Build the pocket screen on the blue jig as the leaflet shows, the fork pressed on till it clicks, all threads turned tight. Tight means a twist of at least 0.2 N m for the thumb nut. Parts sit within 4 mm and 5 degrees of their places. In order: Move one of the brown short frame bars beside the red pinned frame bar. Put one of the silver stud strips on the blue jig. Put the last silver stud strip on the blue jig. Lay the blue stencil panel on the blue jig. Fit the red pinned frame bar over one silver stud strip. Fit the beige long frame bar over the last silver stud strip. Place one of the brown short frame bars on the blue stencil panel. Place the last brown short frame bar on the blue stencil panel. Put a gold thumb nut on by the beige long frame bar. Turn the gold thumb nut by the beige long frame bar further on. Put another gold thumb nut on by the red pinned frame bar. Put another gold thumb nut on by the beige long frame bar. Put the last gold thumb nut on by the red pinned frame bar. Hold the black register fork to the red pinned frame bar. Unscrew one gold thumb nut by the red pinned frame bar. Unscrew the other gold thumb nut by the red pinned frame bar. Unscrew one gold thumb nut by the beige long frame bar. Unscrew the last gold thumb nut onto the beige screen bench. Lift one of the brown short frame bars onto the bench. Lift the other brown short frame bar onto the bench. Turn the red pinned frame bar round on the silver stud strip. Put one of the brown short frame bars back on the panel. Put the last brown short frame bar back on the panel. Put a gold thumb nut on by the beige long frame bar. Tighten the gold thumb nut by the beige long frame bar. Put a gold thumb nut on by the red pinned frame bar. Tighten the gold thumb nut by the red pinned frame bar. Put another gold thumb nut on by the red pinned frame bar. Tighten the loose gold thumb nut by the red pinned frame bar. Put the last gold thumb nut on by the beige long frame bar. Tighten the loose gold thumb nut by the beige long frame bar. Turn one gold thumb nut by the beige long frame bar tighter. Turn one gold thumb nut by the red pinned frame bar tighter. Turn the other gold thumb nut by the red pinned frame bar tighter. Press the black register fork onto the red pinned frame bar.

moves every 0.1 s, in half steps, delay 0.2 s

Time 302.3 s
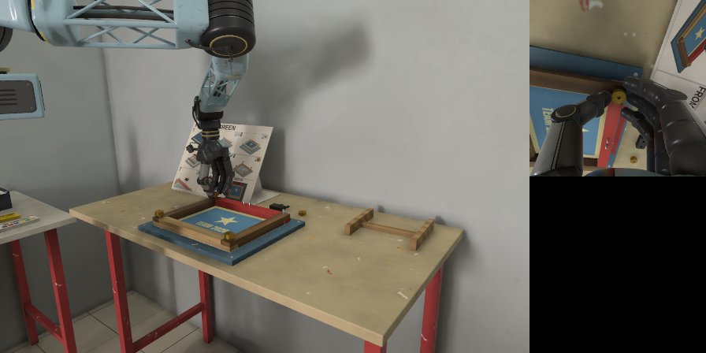C514 R454589566502600502557497582026t500477676i530518676m500527679r470517676e481469464

R500500500500586500500t500498500i500504501m500498499r500504501e500516496
R500500500500586498500
R500500502500586498500e500516496
R500498504500588500500r500501500
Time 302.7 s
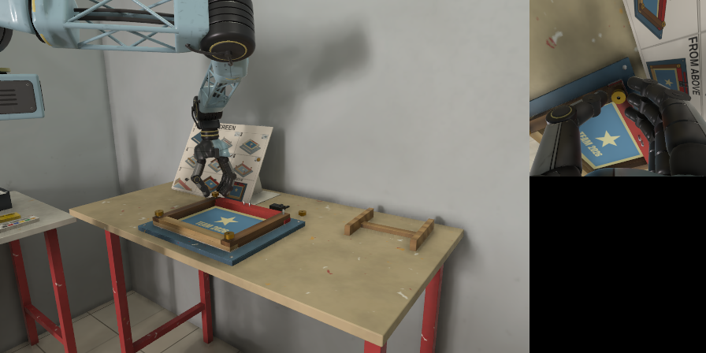C514 R453589566502600500596498528032t500471676i530525678m500526678r470525678e481472464

R500500502500588500500e498522500
R500500500500588500500
R500502500500588498500
R500502500500590498500e500516496
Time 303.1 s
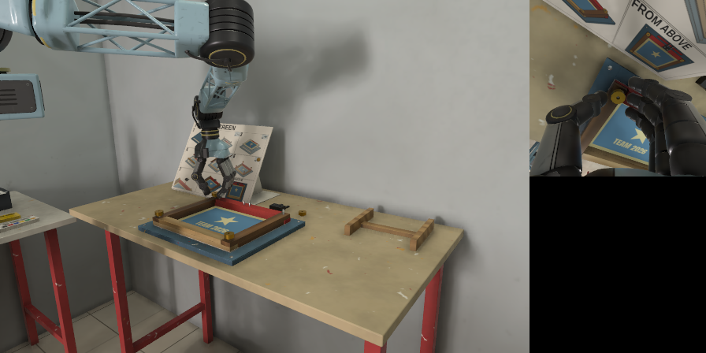C514 R453588567502600499597498475031t500471676i530526678m500526678r470526678e481475464

R500502502500590500500
R500502502500582500500e498524498
R502498500500552500500
hold
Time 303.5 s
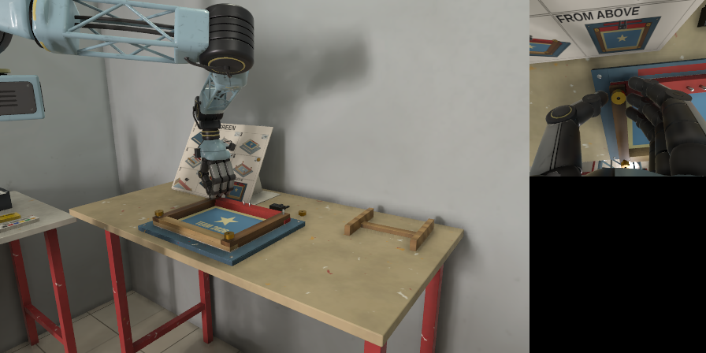C514 R454589567501600498563498422031t500471676i530526678m500526678r470526678e480479463

hold
R500500500500496500500
R498500502500480500500t500504500i500497500m500497500r500496500
R496500502500460500500t500505500i500496500m500496500r500495500
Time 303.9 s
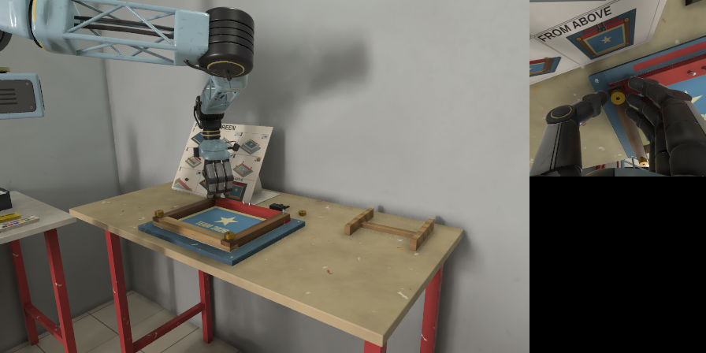C514 R454589567501600498550498414031t500471676i530526678m500526678r470526678e480480463

R496500500500436500500i500496500m500496500
R498500498500420500500t500505500i500496500m500501500r500495500e502484502
R498500498500412500500t500502500i500499500m500499500r500499500
R498500498500410500500t500502499m500498499e500490504
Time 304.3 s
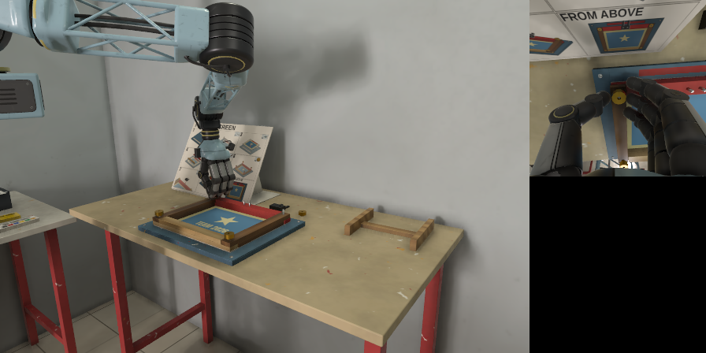C514 R453589567502600498576497435025t500476676i530522678m500524678r470522678e480478464

R500496500500412500500t500507498i500497499m500494499r500497499
R500500498500412502500t500511496i500494498m500492498r500494498
R500500498500412502500t500511496m500492498e500488502
R500500498500412500500i500495499m500491498r500495499
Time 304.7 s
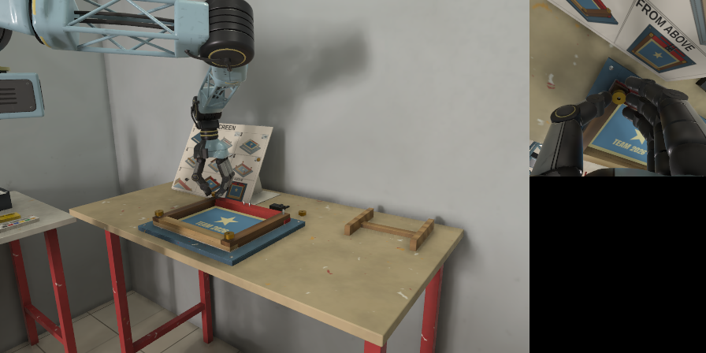C514 R453589567503600500600497499020t500480675i530519677m500523678r470518677e481474465

R500500498500414500500
R502500498500414500500m500489497e502488498
R502500498500412502500
R502500498500412502500t500508498i500499500r500499500
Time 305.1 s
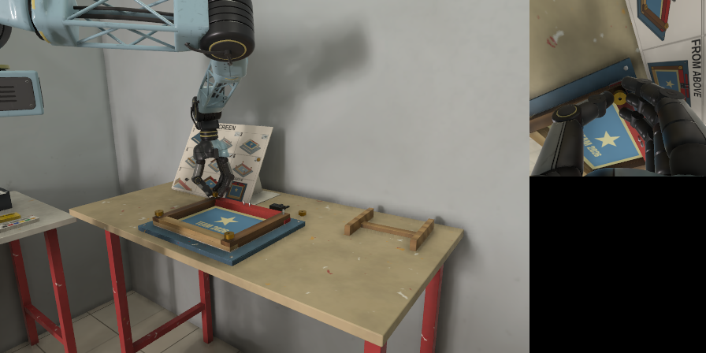C514 R453589566503600501586497551019t500482674i530514676m500524679r470514676e481471465

R502498500500414500500
R502500500500416500500
R502500500500416500500t500509497m500488497r500499500e502498500
R502500500500416502500t500508497m500489497
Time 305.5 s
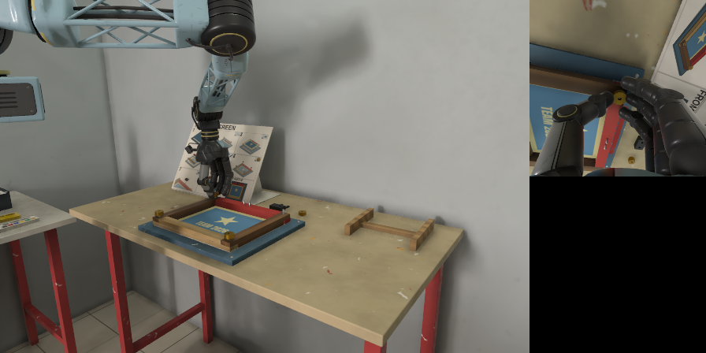C514 R453589566502600502541497591019t500481675i530513676m500524679r470513676e481468465

R500500502500424502500m500490497r500501500
R500500502500452500500t500506498i500501500m500491497
Rt500505498
Rt500505499i500502501
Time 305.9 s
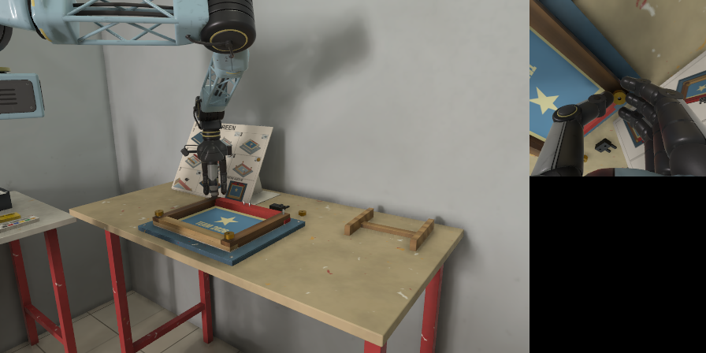C514 R454589566500600503487497599019t500481675i530513676m500523679r470513676e481467465

hold
Rt500507498i500500501m500491497
R500500500500500500500t500506498m500492498
Rt500505498i500501500m500493498r500502501
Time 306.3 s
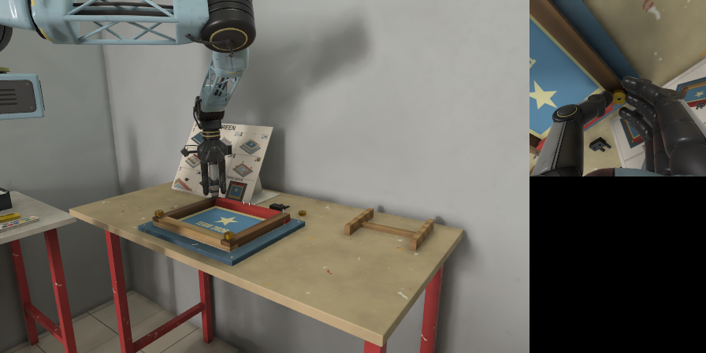C514 R454589566500600503484498599020t500480676i530514677m500523679r470513676e481466465

Rt500503499i500502500m500494498
Rt500502499r500503501
Rt500501500i500502501m500495499
hold
Rt500503499m500494498
Rt500504499i500499500r500499500
R500500500
R500498500
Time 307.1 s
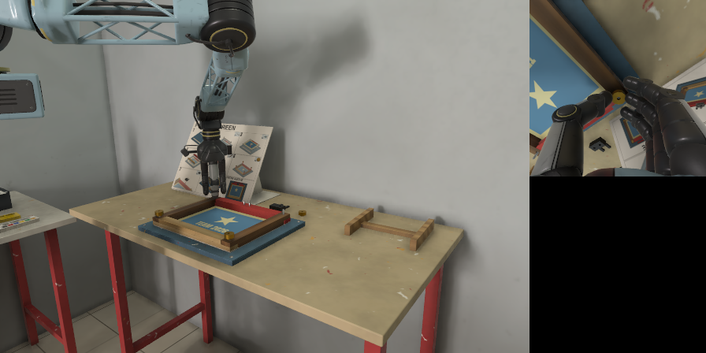C514 R454589566500600503484498599020t500479676i530517678m500523679r470516677e481466465

R500496500t500503499r500501500
R500494500i500501500m500495499
Rt500502499
Rm500496499
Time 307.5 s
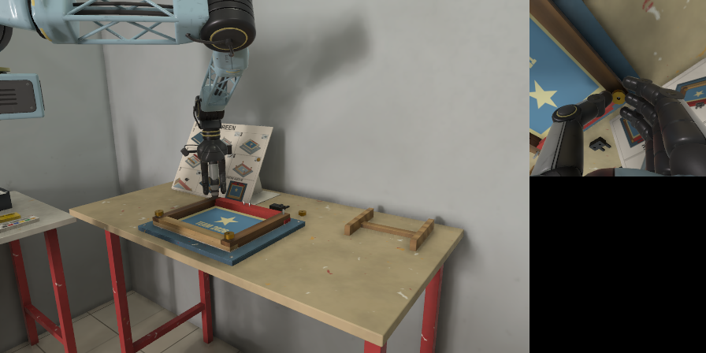C514 R454588566500600503484498599020t500479676i530516678m500522678r470516677e481466465

hold
Rt500503499m500495498
Rt500505498i500499499m500494498r500499500
hold
Rt500506498r500498500
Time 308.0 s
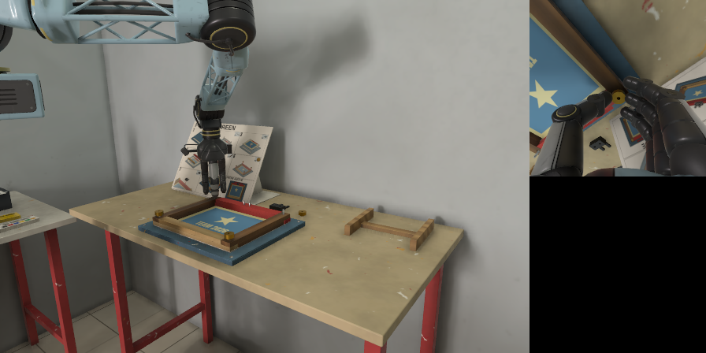C514 R454588566500600503484497599021t500479676i530517678m500522679r470517677e481466465

R498494500t500506498i500499500m500494498e500506498
R498484500t500507498m500493498
R500478500
R500476500t500506498
